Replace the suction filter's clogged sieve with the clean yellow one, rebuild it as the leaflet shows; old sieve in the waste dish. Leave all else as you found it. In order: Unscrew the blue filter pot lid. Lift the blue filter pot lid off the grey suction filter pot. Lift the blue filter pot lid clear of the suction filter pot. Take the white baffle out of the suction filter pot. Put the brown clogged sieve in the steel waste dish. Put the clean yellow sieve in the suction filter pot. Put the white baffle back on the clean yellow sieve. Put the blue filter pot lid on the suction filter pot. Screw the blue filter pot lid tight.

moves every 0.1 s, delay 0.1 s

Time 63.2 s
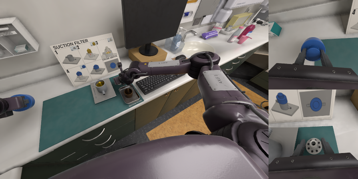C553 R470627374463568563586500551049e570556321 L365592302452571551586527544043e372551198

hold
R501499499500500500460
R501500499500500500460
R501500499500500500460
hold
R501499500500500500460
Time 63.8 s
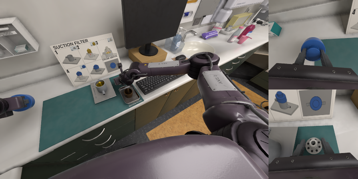C553 R470628374463568563586499551038e570556321 L365592302452571551586527544043e372551198

R501499500500500500469
R501499499
hold
hold
hold
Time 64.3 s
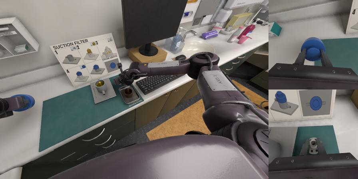C553 R470628374463568563586499551021e570556321 L365592302452571551586527544043e372551198

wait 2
R501490499
R500480498
R495469495500499501500
R488462490500497500500
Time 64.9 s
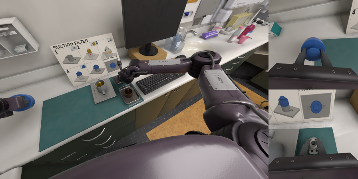C553 R469620373462568563586500552021e570554321 L365592302452571551586527544043e372551198

R479461483500495500500
R470465476500493500500
R465467472500492500500e474485504
R464470471500491500500e472483503
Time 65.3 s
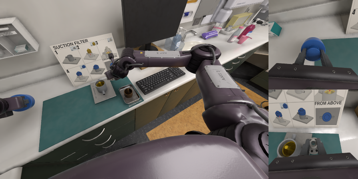C553 R456604364456568559580500560021e563547323 L365592302452571551586527544043e372551198

R466478472500492500500e473489501
R469487475500494500500 L502498499
R477498482500496500500
R487506489
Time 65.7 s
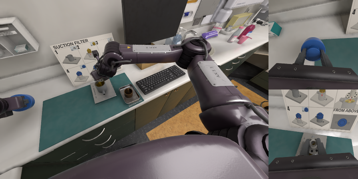C553 R443599354451568555574499567021e552544324 L365592302452571551586527544043e372551198

R495506494
hold
hold
hold
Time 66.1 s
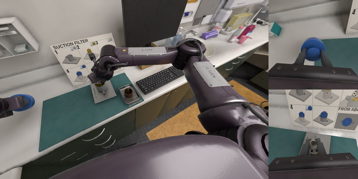C553 R441600352451568554574499567021e550545323 L365592302452571551586527544043e372551198

R501504500
R501509500
R501511499
R502510499
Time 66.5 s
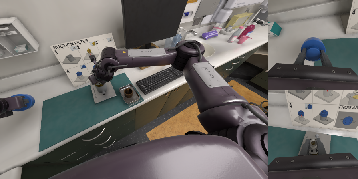C553 R441604352451568554574499567021e550546323 L365592302452571551586527544043e372551198

R502509499
R501509499
R501509499
R502509500
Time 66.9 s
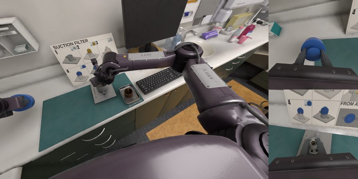C553 R441608352451568554574499567021e550549324 L365592302452571551586527544043e372551198

R502508500
R502508499
R501505499
hold
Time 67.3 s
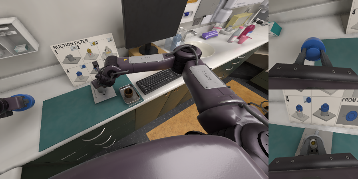C553 R441612352451568554574500567021e550550324 L365592302452571551586527544043e372551198

hold
hold
R501500499500500500514
hold
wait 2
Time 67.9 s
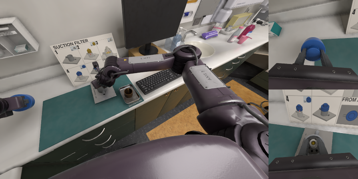C553 R441612352451568554574499567035e550550324 L365592302452571551586527544043e372551198

hold
hold
R502494499
R502486499
R505478500
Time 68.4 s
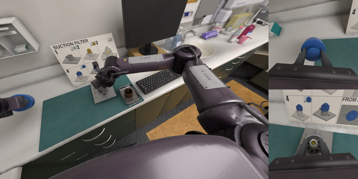C553 R441610352451568554574499567035e550549324 L365592302452571551586527544043e372551198

R511472501500501500500
R522472504500502500524 L506499502499500500500
R538480507499504500500 L513500506497500498500
R549486509499505500500 L524500514495500495500
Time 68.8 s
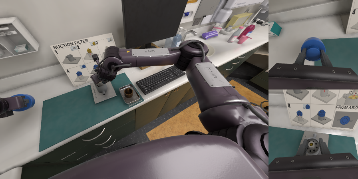C553 R448599354452568555575499566035e559545324 L366592303452572551586527544043e372549202

R552488510499505499500e540492494 L536500522492500492500e495465548
R552488510499505499500e539492491 L543501526490500491500e501453558
R551488510499505499500e540495489 L545500528489500490500e511447559
R551488509499505499500e540497486 L547501528489500489500e520449558
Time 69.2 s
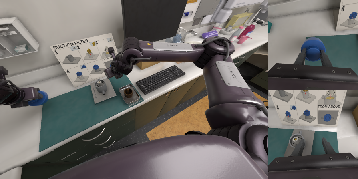C553 R473594358458569558581500559059e577542319 L384594314463585539589521540043e372530225

R551488509500505499500e539498484 L547500528489500489500e525459555
R550489508500505499500e537499482 L548500529489500489500e530467553
R546489508499505500500 L548501529489500489500e533476552
R538491507499504500500 L548500529489501489500e533486550
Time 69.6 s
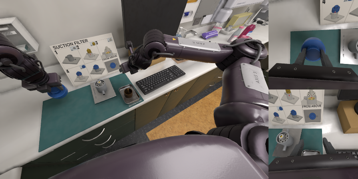C553 R492589362462570560584500554059e594541311 L402594325476594525592514538043e385515248

R527494504499503499500 L548500529489501489500e538488547
R515496502500502499500 L547500529490500489500e541492545
R506498500 L547500528490500489500e542501544
L546502528491500490500e543508542
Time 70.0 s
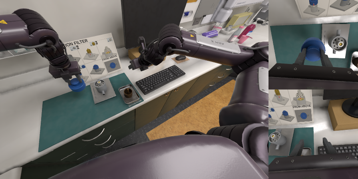C553 R502587363465571561586500550059e599541306 L423594338492599508593505536043e402512267

L542505526494500494500
L534506522498500497500
L524505515
L512503508
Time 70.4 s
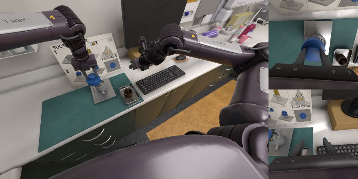C553 R502587363465571561586500550059e599541306 L440597349500600500593500536043e416516278

L503501502
hold
L499499498
hold
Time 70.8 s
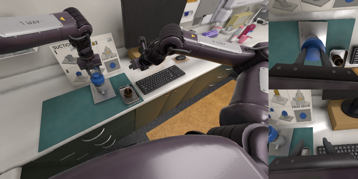C553 R502587363465571561586499550059e599541306 L442597351500600501593500536043e418516280

R500499499
hold
R498499498 L497499498
hold
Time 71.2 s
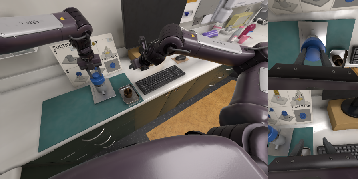C553 R502587363465571561586500550059e599541306 L442597351500600501593500536043e417516279

hold
hold
hold
L500507498
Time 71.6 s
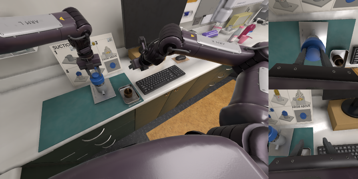C553 R501587363465571561586500550059e598541307 L441598351500600501593500536043e417516279

L500513498
L499514499
L499511499
L500509498
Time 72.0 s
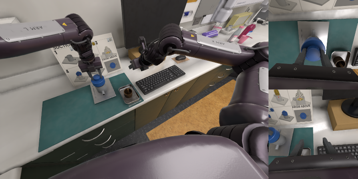C553 R501587363465571561586500550059e599541307 L441603351500600500593500536043e417519280

L500508498
L500505498
hold
hold
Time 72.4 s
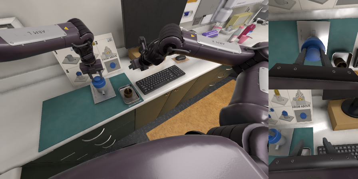C553 R501587363465571561586500550059e599541307 L442605351500600500593500536043e416521281

L500500498500513500500
L500500498500527500500e507494501
L500500498500540500500
L500500498500549500500
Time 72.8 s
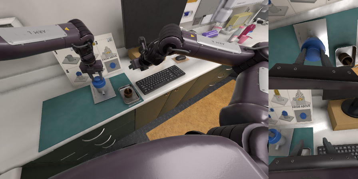C553 R501587363465571561586500550059e598541307 L442605351500600500600500500043e417518280

L500500498500553500500
L500500498500554500500
L500500498500554500500e505500502
L499500498500553500500e502505503
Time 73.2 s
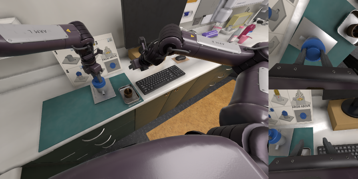C553 R501587363465571561586500550059e598541307 L442606351500600500569500427043e419515280

L499500498500554500500e502505503
L499500498500554500500e503503503
L499500498500554500500e503501502
L499500498500554500500e503502503
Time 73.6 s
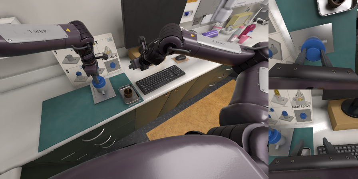C553 R501587363465571561586500550059e598541307 L442605351500600500494500400043e419515280

L499500499500554500500e502503502
L499500499501554500500e503501502
L499500499501554500500e502502502
L499500499501554500500e501504503
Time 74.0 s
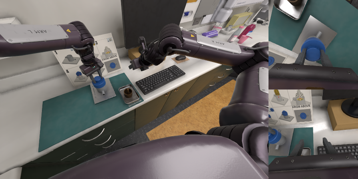C553 R501587363465571561586500550059e598541307 L442606350500600500417500445043e419515280

L499500499501554500500e500505503
L499500499501554500500e501504503
L499500499501554500500e502501502
L499500499501554500500e502501502
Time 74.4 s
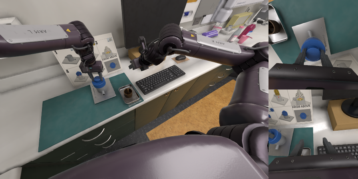C553 R501587363465571561586500550059e598541307 L441606350500600500401500513043e419515280

L499500499501554500500e501503502
L499500500501554500500e501504503
L499499500501554500500e502502502
L499499500500554500500e502502502
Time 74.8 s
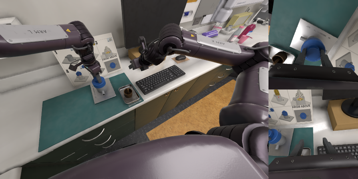C553 R501587363465571561586500550059e598541307 L441606350500600500442500581043e419516280

L500499500500554500500e502503502
L500499499500552500500
L500499499500544500500
L500499499500533500515
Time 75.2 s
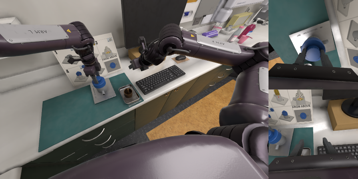C553 R501587363465571561586500550059e599541307 L441606351500600500513500599043e420514279

L500499499500518500500
hold
hold
hold
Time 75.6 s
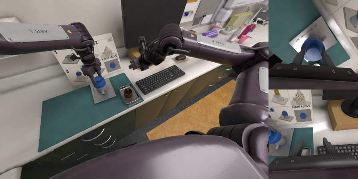C553 R501587363465571561586500550059e598541307 L441606351500600500529500596058e421513279

hold
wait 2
L499500498500485499500
L499500498500467499500
L499500499500454500500
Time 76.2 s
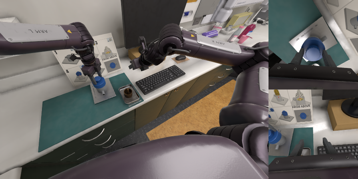C553 R501587363465571561586500550059e598541307 L441606351500600500513500599058e419515279

L500500498500446500500
L499499498500442500500
L499499498500442500500
L499500498500442500500e500508504
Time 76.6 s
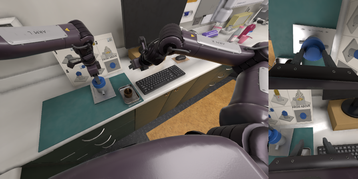C553 R501587363465571561586500550059e598541307 L441606351500600500436500577058e416520281

L500500498500441500500e504501502
L500499498500441500500e505499502
L500499498500442500500e503502502
L500500498500442500500e502503503
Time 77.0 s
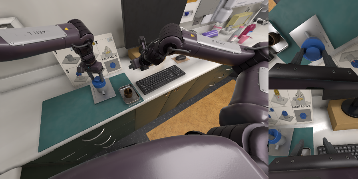C553 R501587363465571561586500550059e598541307 L441606351500600500400500499058e416520281

L499500498500441500500e502502502
L499499499500441500500e503502502
L500499499500442500500e503503502
L500499498500442500500e503502502
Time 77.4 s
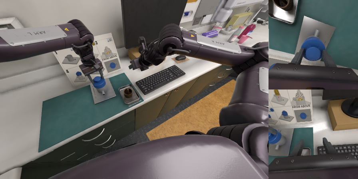C553 R501587363465571561586500550059e599541307 L441606351500600500447500415058e416521281

L500500498500441500500e503501502
L500499498500441500500e504500502
L500500498500442500500e503502502
L499500498500442500500e503502502
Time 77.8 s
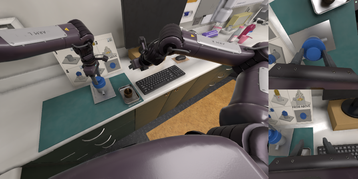C553 R501587363465571561586500550059e599541307 L442606351500600500522500402058e416520281

L499500498500443500500e503502502
L500499498500450500500e503502502
L500499498500461500460e503502502
L499499499500478500460
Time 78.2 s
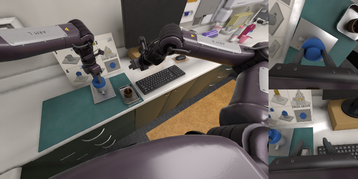C553 R501587363465571561586500550059e599541307 L442606351500600500585500447058e416520281

L499499499500492500460
hold
hold
L499500498500501500460
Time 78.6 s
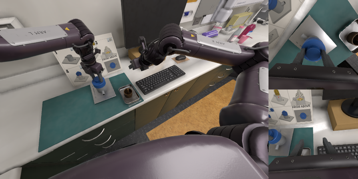C553 R501587363465571561586500550059e598541307 L442606351500600500591500458043e416520281

L499500498500503500490
L499500498500516500490
L499500498500531500490
L499500498500545500500e509490499
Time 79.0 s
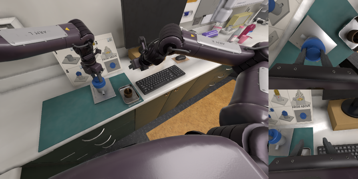C553 R501587363465571561586500550059e598541307 L442606351500600500583500444043e417519281

L499500498500554500500
L499500498500558500500e506494499
L499500498500559500500e503500501
L499500499500559500500e503501502
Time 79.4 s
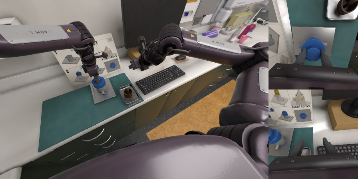C553 R501587363465571561586500550059e598541307 L442606351500600500516500401043e419516280

L498500499500558500500e503502502
L498500499500559500500e503502502
L498500499500559500500e502503502
L499500499500558500500e502503503
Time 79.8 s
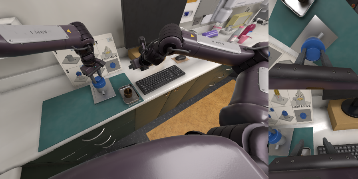C553 R501587363465571561586500550059e598541307 L442606351500600500433500426043e419515280

L499500500500558500500e503503503
L499500500500559500500e504502503
L499500500500559500500e504502503
L499500500500559500500e503503503
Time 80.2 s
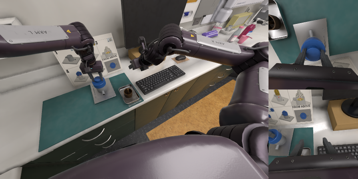C553 R501587363465571561586500550059e598541307 L442606351500600500400500505043e419515280

L499500500500559500500e503503503
L500500500500558500500e503502502
L500500500500558500500e503502502
L500500499500559500500e503503502
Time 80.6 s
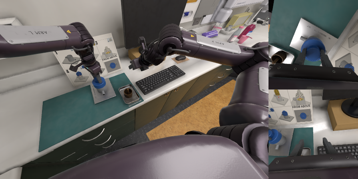C553 R501587363465571561586500550059e598541307 L441606351500600500441500581043e419516280

L500500499500558500500e504501502
L500500499500550500500
L500500499500539500515
L500499499500522500500
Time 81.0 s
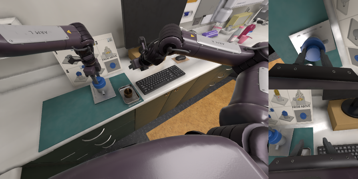C553 R501587363465571561586500550059e599541307 L441607351500600500516500599043e421514279

hold
L500499499500501500500
L500499498
hold
